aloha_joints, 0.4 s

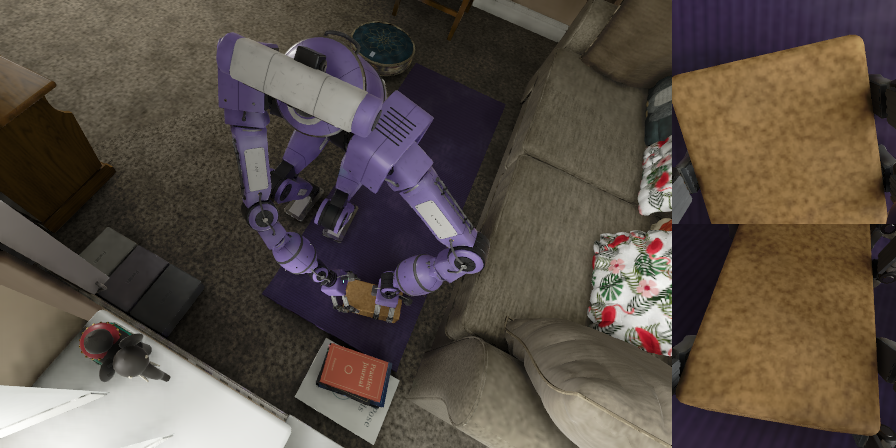R joints 86 -1 -119 44 -1 4 -128, 299 313 52, -19 68 -71, 97 26 0, 119. L joints 38 71 -66 91 24 -37 -6, 266 435 56, -5 16 -99, 97 26 -1, 119. Torso joints 9. Camera 764 274 1446, -45 -12 -88, -47 87 13
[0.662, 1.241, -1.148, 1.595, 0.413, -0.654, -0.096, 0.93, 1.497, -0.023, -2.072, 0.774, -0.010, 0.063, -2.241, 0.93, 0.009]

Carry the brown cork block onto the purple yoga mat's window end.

[0.663, 1.235, -1.147, 1.592, 0.408, -0.666, -0.093, 1.00, 1.489, -0.019, -2.056, 0.772, -0.019, 0.070, -2.253, 1.00, 0.009]
